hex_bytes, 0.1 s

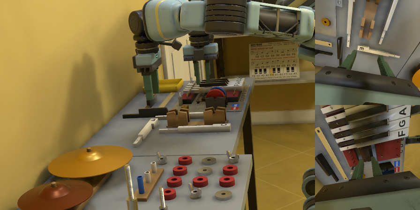R 110 397 1734, -1 100 0, 97 1 -24, 23. L -56 362 1496, 0 100 0, -24 0 -97, 62. Base. Camera 468, -3 26 97, 99 11 0

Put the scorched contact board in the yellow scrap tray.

7FF802846800800800CB78008008008008008006F9800800800
